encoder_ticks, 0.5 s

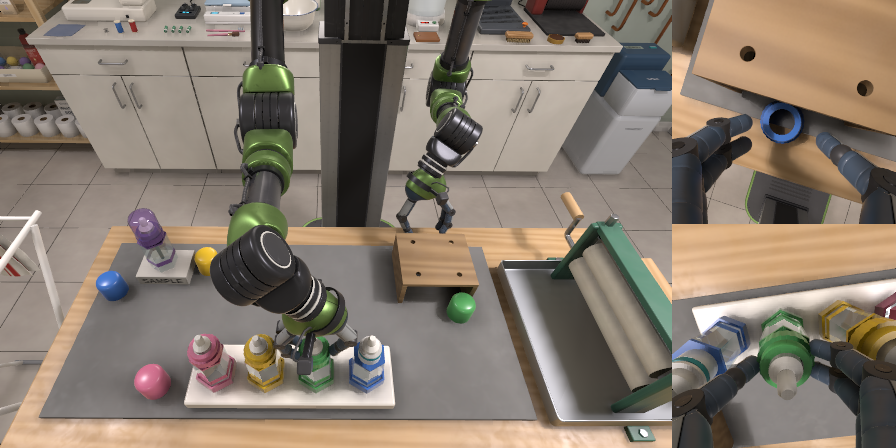R joints -4 49 52 39 -95 102, 736 -107 145, 0 -2 -100, -4 -100 2, 43, tips 0 -30 144, 12 31 146, -12 30 146. L joints -10 -20 131 27 -80 107, 410 139 61, 32 13 -94, 21 -98 -6, 59, tips 0 39 145, 12 -37 146, -12 -37 147. Torso joints 671. Base. Camera 988 -83 734, -66 1 -75, 0 100 2
2001,2610,2644,2492,967,3212,43,0,-30,144,12,31,146,-12,30,146,1934,1826,3534,2358,1133,3266,59,0,39,145,12,-37,146,-12,-37,147,671,0,0,2048

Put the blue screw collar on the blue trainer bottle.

1951,2482,2877,2143,1233,3957,28,0,-14,140,12,16,143,-12,16,143,1934,1827,3534,2358,1133,3266,59,0,38,145,12,-37,146,-12,-37,146,671,0,0,2048
